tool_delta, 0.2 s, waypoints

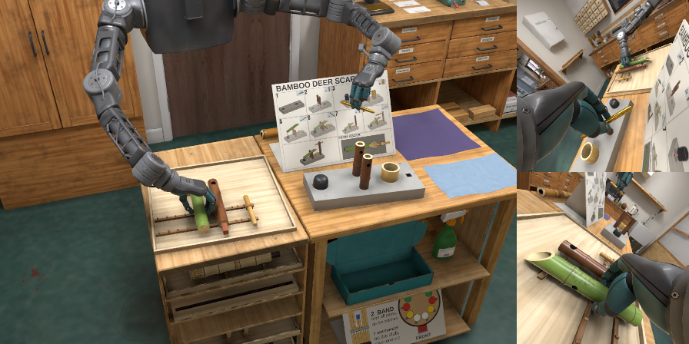R -196 1019 1228, 12 99 3, 97 -12 23, 33, tips 15 22 124, 21 71 126, 4 71 125, -12 70 122. L 312 826 1515, -11 98 -16, 57 19 80, 5, tips 14 -37 124, 24 -56 126, 6 -57 126, -10 -42 56. Base. Camera 1786, -1 58 81, 100 2 0

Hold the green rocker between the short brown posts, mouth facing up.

R500499500500500500483t501520495i500488497m500495499r500497500 L500500500500500500495t502485495i499507497m499507497r500500501 B500500500
